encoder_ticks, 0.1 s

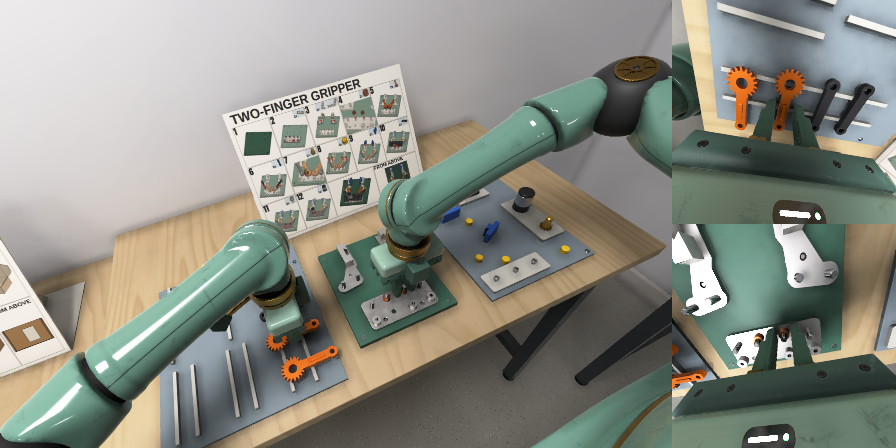R joints 110 13 -113 102 119 -81 109, 438 -19 29, 0 0 -100, -1 -100 0, 20. L joints 84 47 -80 115 116 -113 13, 448 198 39, 1 0 -100, 100 -1 1, 24. Torso joints 285. Base. Camera 161 178 556, 67 -20 -72, -39 -92 -10
3296,2194,767,3204,3401,1129,3294,20,3000,2586,1137,3357,3371,762,2194,24,285,0,0,2048

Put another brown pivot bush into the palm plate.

3299,2196,767,3207,3402,1128,3294,28,3000,2586,1137,3357,3371,762,2194,24,285,0,0,2048
